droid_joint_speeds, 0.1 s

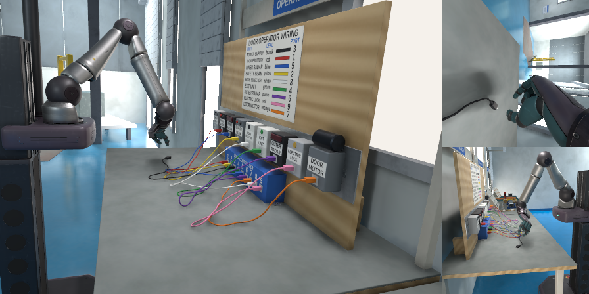R joints -33 47 -31 116 -88 -72 -29, 441 212 85, 49 43 -75, -66 75 0, 16, tips 15 25 124, 15 69 125, 6 43 74, -10 40 66, -21 39 59. Torso joints 719. Base. Camera 228 -1247 392, 32 93 -21, 95 -31 6

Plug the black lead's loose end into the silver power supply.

[0.22, 0.33, 0.09, -0.46, -0.38, -0.41, -0.31, 0.83, 0.000, 0.000, 0.000, 0.000, 0.000, 0.000, 0.000, 0.000, 0.000, 0.000, 0.000, 0.000, 0.000, 0.000, 0.000, 0.000, 0.000, 0.000, 0.00]
